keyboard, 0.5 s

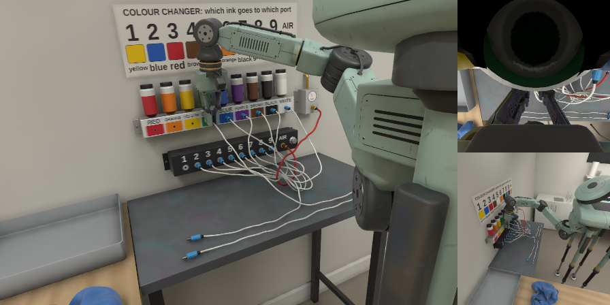R -65 174 825, -8 98 17, 92 0 40, 13. Base. Camera 416, -3 33 94, 100 8 0

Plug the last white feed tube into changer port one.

> d1 r5 s3 z16
